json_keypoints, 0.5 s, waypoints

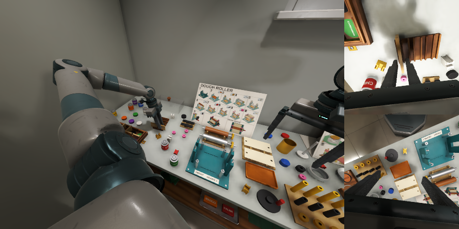R 575 33 266, 0 0 -100, 0 100 0, 128. L 378 598 40, 14 -22 -96, 83 56 0, 24. Base. Head 55 38. Camera 104 74 607, 45 64 -62, 82 -58 0
{"right": {"points": [575.5, 32.9, 386.0, 575.2, -41.4, 266.2, 575.2, 106.6, 265.8]}, "left": {"points": [360.9, 624.5, 155.8, 396.5, 610.3, 39.9, 359.9, 585.6, 40.1]}, "base": [0.0, 0.0, 0.000], "head": [0.953, 0.668]}

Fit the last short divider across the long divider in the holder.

{"right": {"points": [575.3, 32.6, 386.1, 575.2, -41.5, 266.1, 575.2, 106.5, 266.0]}, "left": {"points": [360.4, 623.9, 152.6, 396.4, 610.4, 36.8, 359.9, 585.7, 36.7]}, "base": [0.1, 0.1, 0.000]}
